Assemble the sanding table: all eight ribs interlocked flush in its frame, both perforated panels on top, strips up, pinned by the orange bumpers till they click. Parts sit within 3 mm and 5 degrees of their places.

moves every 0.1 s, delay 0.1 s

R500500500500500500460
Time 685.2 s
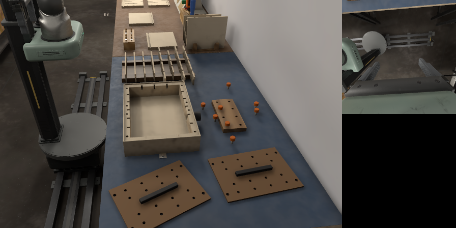C537 R379596499500600500513500401110e365513585

R503502502500498500460
R509504506500496500460
R518508512500492500460
R527513518500487500460
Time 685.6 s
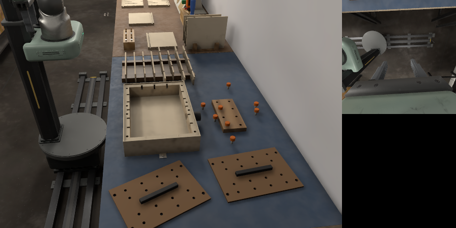C537 R382598501500600500517500402049e366513586

R534516521500483500490
R537517523500482500500
R537518524500482500500
R537518524500482500500
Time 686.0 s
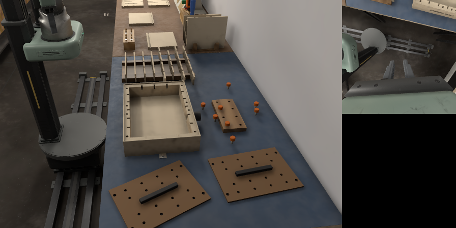C537 R397605510500600500542500409024e367513589

R537518524500482500500
R537518524500481500500
R537517524500482499500
R538518524501482499500
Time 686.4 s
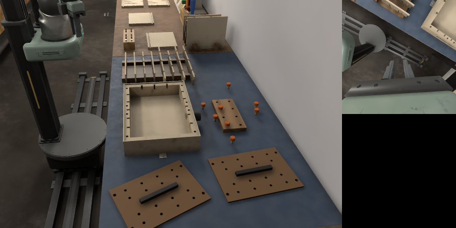C537 R414613521500600499566500425024e370513589

R538518524501482500500
R537518524500482500500
R537517524500482499500
R537517524500482499500
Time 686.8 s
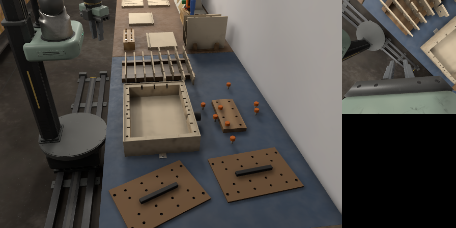C537 R431621532500600500584500446024e375514586

R537518523500482500500
R537518524500481500500e518508484
R537518524500481500500
R537518523500482499500
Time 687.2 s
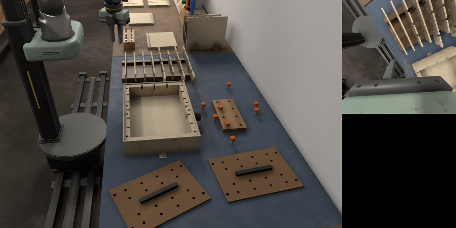C537 R448629542499600500596501472024e383517580

R538518524500482499500
R537518524500482500500
R533518522500484500500
R527519517500487499500
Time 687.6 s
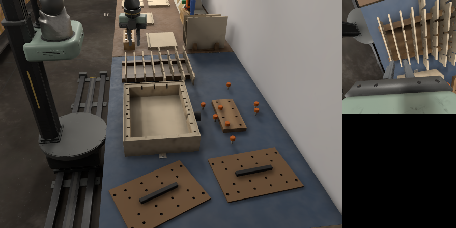C537 R464637553499600500600501500024e394522574

R519516511500491499500
R510512506500496500500
R504506503
R500502500500499499500
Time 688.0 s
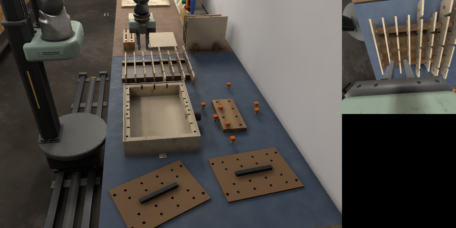C537 R471644557499600500599501511024e403527571

hold
R500500500500500500500
hold
hold
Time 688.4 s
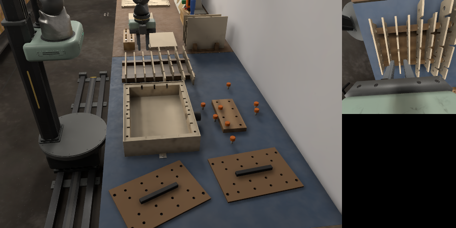C537 R471644557500600500599500512024e403527571

R499501500
R500507499
R500514499
R500523498
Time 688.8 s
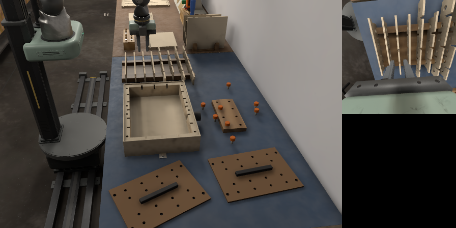C537 R471646557500600500599500512024e404528570

R500530498500501500500
R500532498
R500532498
R500531498
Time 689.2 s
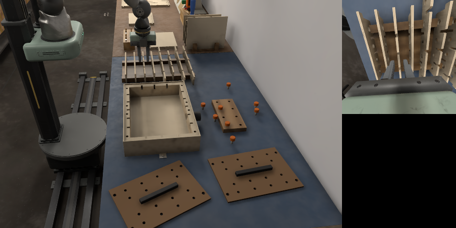C537 R471659556500600500599500511024e410533566

R500529498
R500520499
R500511500
R500504500
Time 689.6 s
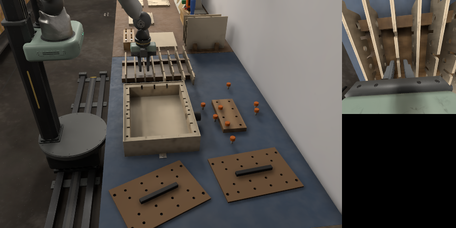C537 R471670555500600500599500511024e416540563

hold
R500500500
R500500500500500500476
hold
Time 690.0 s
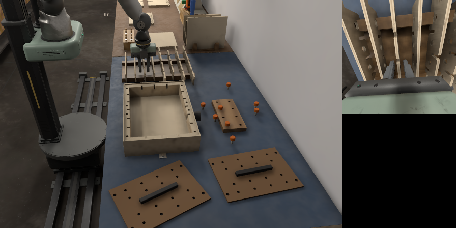C537 R471671555500600500599500511021e417540563

hold
hold
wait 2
R500494500
R500487500
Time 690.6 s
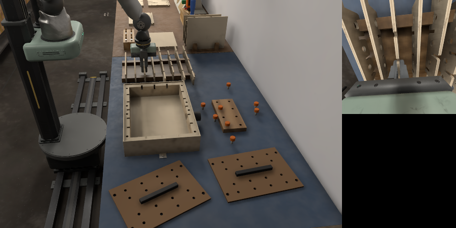C537 R471670555500600500599500511005e417540563

R500476500
R500467500
R500464500
R500466500
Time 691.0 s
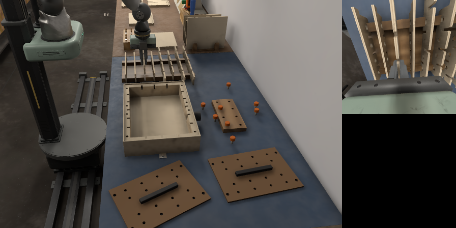C537 R471658555500600500599500511005e411535565

R500473500
R500483500
R500492500
hold
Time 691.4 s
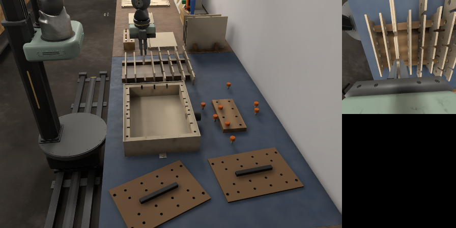C537 R471648555500600500599500511005e405530568

hold
hold
B500498500
B500491500
B500481500
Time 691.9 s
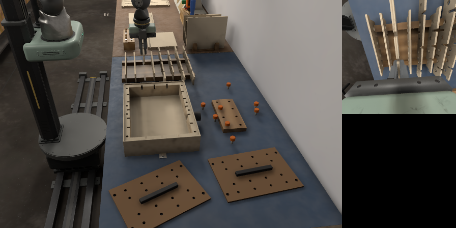C537 R471648555500600500599500511005e405529568

B499470500
B499461500
B499453500
B499447500
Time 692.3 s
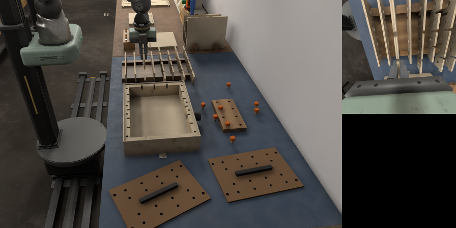C537 R473648541500600500599500511005e406529556

B499442500
B499438500
B499435500
R501500500 B498434500
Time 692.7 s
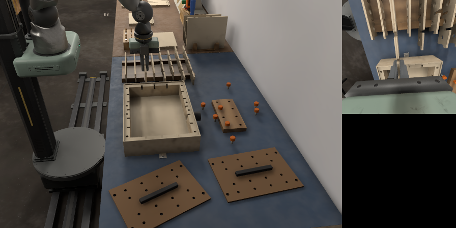C537 R476648514500600500599500511005e409529531

B499435501
B499437501
B498441500
B499446500
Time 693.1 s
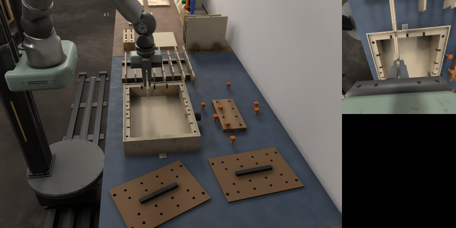C537 R479648486500600500599500511005e412529502

B499452500
B499460500
B500469500
B500479500
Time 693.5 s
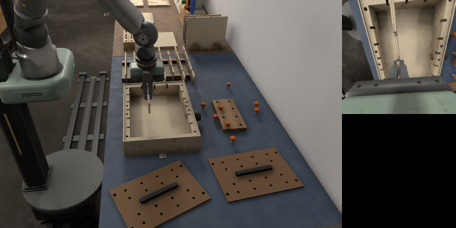C537 R481648465500600500599500511005e415529480

B499488500
hold
hold
hold
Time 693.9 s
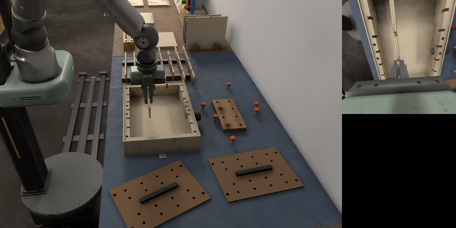C537 R482648461500600500599500511005e415529474

hold
hold
hold
R500500500500503500500
R500500499500506500500
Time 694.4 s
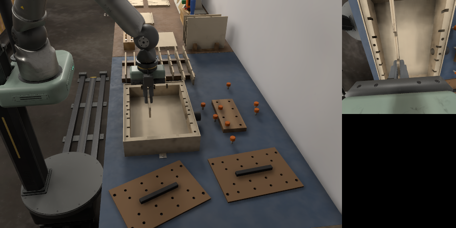C537 R482648461500600500599500511005e415529474

R501500499500510500500
R501500498500514500500
R501501498500516500500
R501501498500518500500
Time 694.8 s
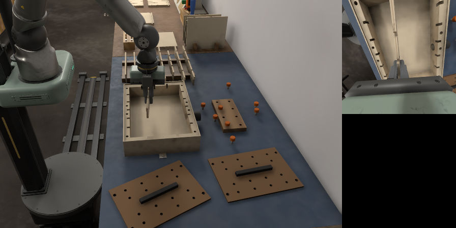C537 R482648461500600500600500496005e416529475

R501501498500518500500
R501500497500517500500
R501500497500517500500
R501501498500518500500
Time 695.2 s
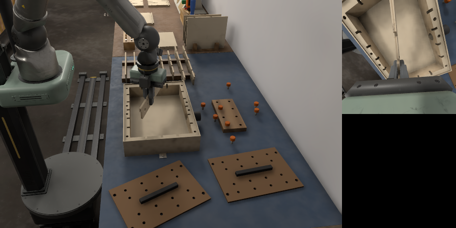C537 R482648459500600500595500469005e417529477

R501501498500518500500
R501501498500517500500
R501501498500517500500
R501501498500518500500
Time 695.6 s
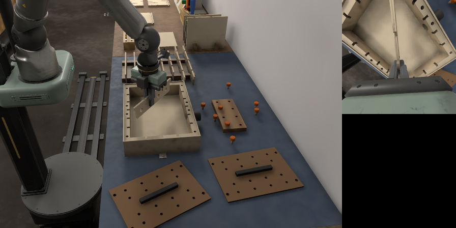C537 R483649458500600500583500444005e419529478

R501501497500518500500
R501501498500517500500
R501502498500517500500
R501502498500518500500
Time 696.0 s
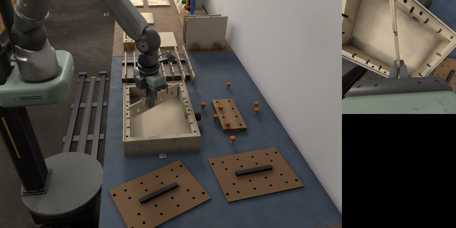C537 R483649457500600500565500424005e420530480

R501502497500518500500
R501503497500518500500
R501504498500517500500
R500504498500517500500
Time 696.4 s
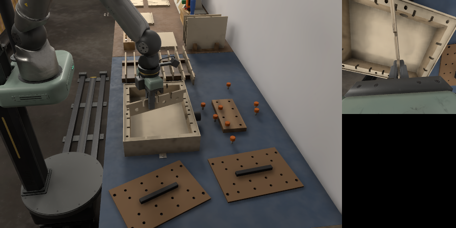C537 R484651456500600500541500409005e422530481

R501506498500516500500
R501507498500515500500
R501507499500511500500
R500505499500506500500
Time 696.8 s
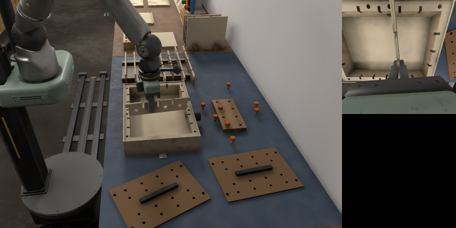C537 R484653455500600500517500401005e424532482

R500503499500503500500
hold
hold
R500510500
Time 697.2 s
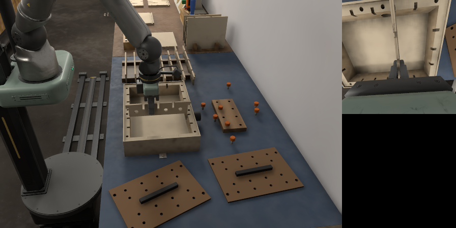C537 R484655455500600500511500401005e425532482

R501520500
R501524499
R501521498
R500514498
